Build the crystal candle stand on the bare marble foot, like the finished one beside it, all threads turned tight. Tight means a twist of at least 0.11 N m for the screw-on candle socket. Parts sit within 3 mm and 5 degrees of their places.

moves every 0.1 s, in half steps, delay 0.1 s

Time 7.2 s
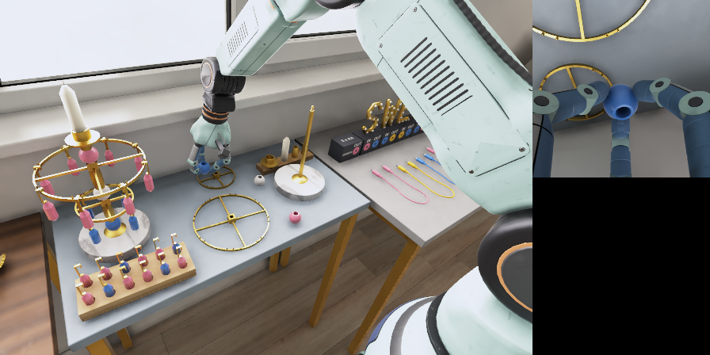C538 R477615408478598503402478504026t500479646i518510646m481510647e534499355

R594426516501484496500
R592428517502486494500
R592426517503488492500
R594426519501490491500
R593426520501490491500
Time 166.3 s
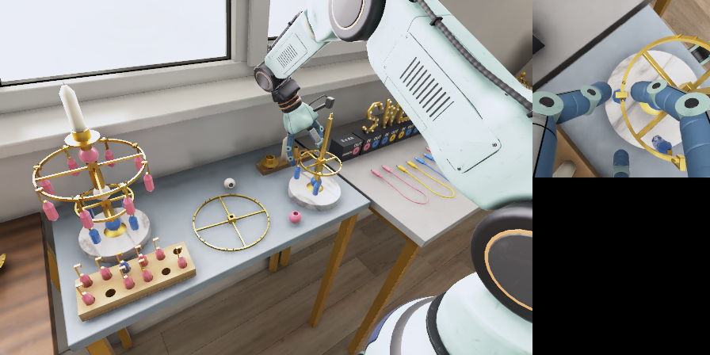C538 R549615428557581487449524417061t500483647i515509647m430540646e543515372

Rt500504500i497498500
Rt500502500m499501500
hold
Rt500501500i498499499m499500500
Rt500502499i497498498m499501499
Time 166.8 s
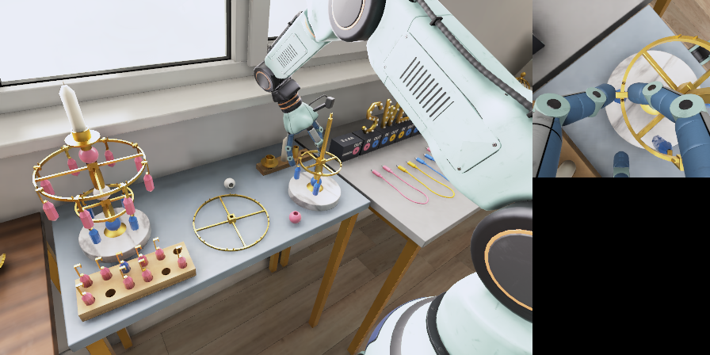C538 R549615428557581487449524417059t500486647i513507647m428541646e543515372

Ri496498498m498501500
Rt500502499m499501500
Ri497497498
Rm498501499
Rt500501500i498496499
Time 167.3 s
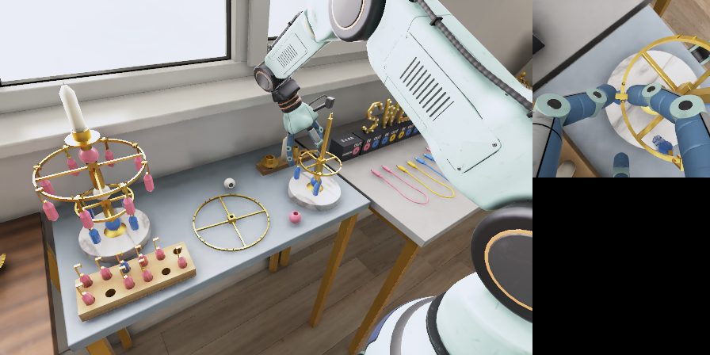C538 R549615428557581487449524417058t500486647i511507646m427543645e543515372

Ri499496499
R500498500
hold
R500498500500498500500
R498498499500496500500
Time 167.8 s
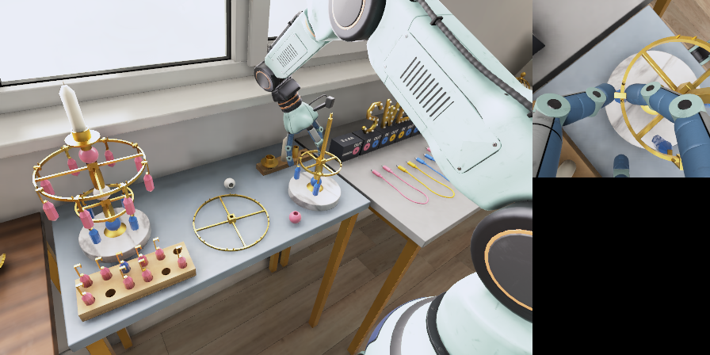C538 R549615428558581488449524417060t500486647i512506646m425543644e543515372

R497500501500496500500
R497500501500496500500
R497500501500496500500
hold
hold
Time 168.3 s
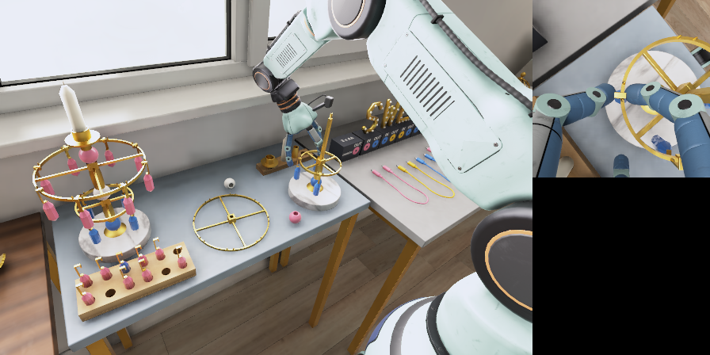C538 R548615429558581490452524415060t500486647i512506646m425543644e542514372

hold
R501500498500502500500
R499500497500504500500
R498500499500504500500
R498500499
